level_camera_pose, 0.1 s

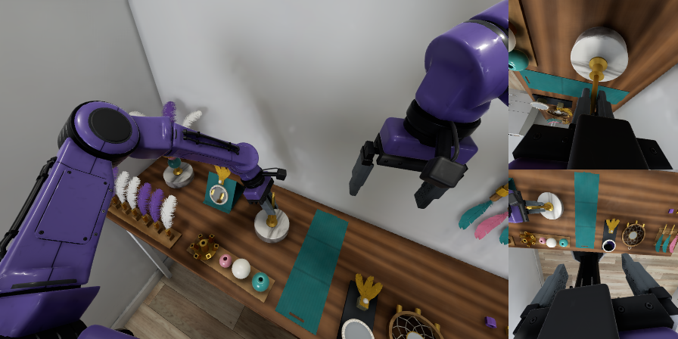R 219 293 226, 0 100 0, 97 0 -25, 94. L 56 614 404, 43 88 -19, 41 0 91, 14. Base. Camera 740, 0 73 69, 100 0 0
R555573307500600500597500475094 L514653351543588481541500591014 B500500500

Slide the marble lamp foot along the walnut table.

R555573306500600500597500475094 L514655351543588481541500591000
